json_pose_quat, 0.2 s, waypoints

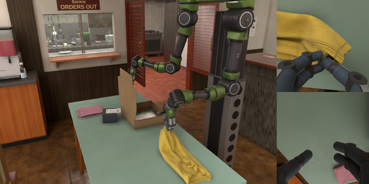R 350 -672 185, 24 0 -97, 26 96 6, 37, tips 0 -27 146, 12 27 147, -12 27 147. L 430 117 134, 1 0 -100, -1 -100 0, 0, tips 0 5 145, 12 -8 146, -12 -4 145. Base. Camera 1082 1131 805, -38 -86 -34, -91 42 -2
{"right": {"position": [0.350, -0.672, 0.185], "rotation": [0.119, 0.134, 0.984, 0.015], "gripper": 0.037, "thumb": [0.000, -0.027, 0.146], "index": [0.012, 0.027, 0.147], "middle": [-0.012, 0.027, 0.147]}, "left": {"position": [0.430, 0.117, 0.134], "rotation": [0.001, 1.000, -0.004, 0.005], "gripper": 0.000, "thumb": [0.000, 0.005, 0.145], "index": [0.012, -0.008, 0.146], "middle": [-0.012, -0.004, 0.145]}, "base": [0.000, 0.000, 0.000]}

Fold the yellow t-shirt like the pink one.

{"right": {"rotation": [0.119, 0.130, 0.984, 0.015]}, "left": {"position": [0.431, 0.138, 0.150], "rotation": [-0.001, 1.000, -0.004, 0.005], "thumb": [0.000, -0.023, 0.126], "index": [0.012, 0.014, 0.135], "middle": [-0.012, 0.014, 0.135]}}
